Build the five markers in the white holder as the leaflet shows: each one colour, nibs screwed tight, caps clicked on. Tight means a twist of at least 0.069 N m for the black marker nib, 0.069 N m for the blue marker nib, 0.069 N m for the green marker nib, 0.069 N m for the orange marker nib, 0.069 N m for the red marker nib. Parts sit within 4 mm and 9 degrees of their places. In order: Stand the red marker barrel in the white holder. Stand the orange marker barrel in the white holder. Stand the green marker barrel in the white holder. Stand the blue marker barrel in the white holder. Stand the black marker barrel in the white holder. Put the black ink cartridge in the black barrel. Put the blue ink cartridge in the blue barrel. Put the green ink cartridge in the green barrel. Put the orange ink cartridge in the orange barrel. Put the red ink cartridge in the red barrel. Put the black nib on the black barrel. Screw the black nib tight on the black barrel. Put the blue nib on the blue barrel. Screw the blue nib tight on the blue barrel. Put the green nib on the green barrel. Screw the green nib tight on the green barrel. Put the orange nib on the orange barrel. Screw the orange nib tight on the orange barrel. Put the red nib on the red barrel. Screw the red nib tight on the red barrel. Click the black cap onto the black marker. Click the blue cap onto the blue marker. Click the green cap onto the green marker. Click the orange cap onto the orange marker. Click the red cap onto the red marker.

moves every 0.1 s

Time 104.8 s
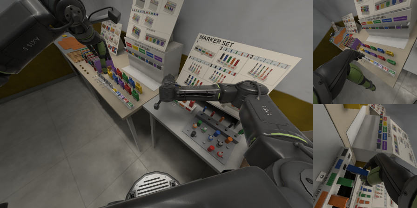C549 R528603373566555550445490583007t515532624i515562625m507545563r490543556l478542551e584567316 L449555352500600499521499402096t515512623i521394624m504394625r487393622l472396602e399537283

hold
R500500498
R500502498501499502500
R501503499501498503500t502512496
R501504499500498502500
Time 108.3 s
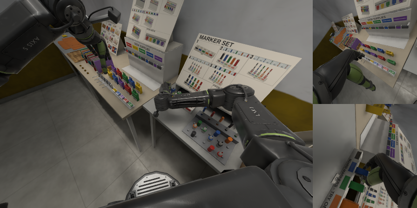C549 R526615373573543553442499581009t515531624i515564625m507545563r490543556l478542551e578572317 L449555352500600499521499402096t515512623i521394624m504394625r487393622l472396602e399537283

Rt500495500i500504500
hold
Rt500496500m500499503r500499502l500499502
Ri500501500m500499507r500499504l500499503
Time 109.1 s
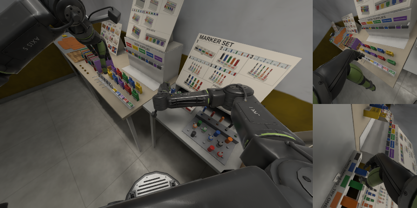C549 R523613368571550550442501582016t515525624i515569625m507543573r490541563l478539557e577572317 L449555352500600499521499402096t515512623i521394624m504394625r487393622l472396602e399537282

R512477467483501514500t500498500i500501500m500500502r500500502
R529474465478500517500r500500502l500500502e549481482
R540473465476499519500e561478471
R546474466478498520500r500500501e567479458
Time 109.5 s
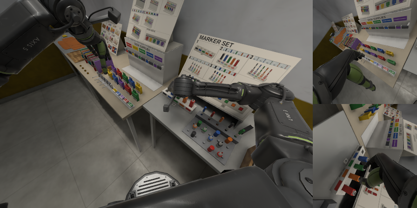C549 R536603353553579529440512579018t515524624i515570625m507543574r490541566l478539559e597565309 L449555352500600499521499402096t515512623i521394624m504394625r487393622l472396602e399537283

R547478468481496520500e566478446
R550481470485493519500
R551486470491491518500
R553490469497491516500
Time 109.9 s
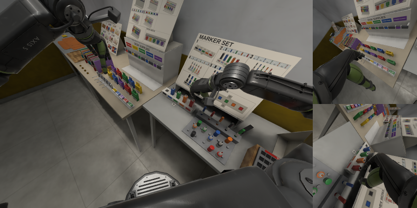C549 R557597339527595518428507569018t515524624i515570625m507543574r490541566l478539560e623555280 L448555352500600499521499402096t515512623i521394624m504394625r487393622l472396602e399537283

R552493468500492514500
R550494467501495512500
R549495467500497510500
R549496466498499508500
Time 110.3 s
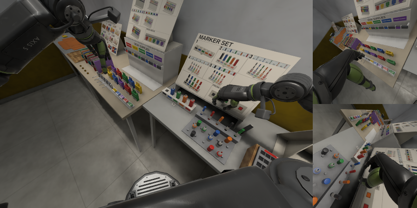C549 R578595326509598519423495564018t515524624i515570625m507543574r490541566l478539560e632545241 L448555352500600499521499402096t515512623i521394624m504394625r487393622l472396602e398537283

R549496466497502507500e491495440
R549497467495503508500e490505449
R550499468493504508500e490508460
R552502471491506508500
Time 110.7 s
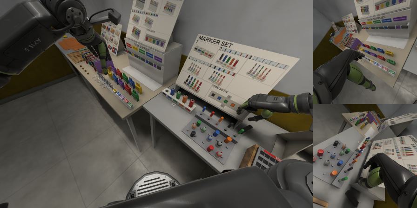C549 R600595312499599512428491569018t515524624i515570625m507543574r490541566l478539560e627546218 L448556352500600499521499402096t515512623i521394624m504394625r487393622l472396602e398538283

R552505476489508508500
R554512486485512509500
R554519497481515511500
R547528512479517512500
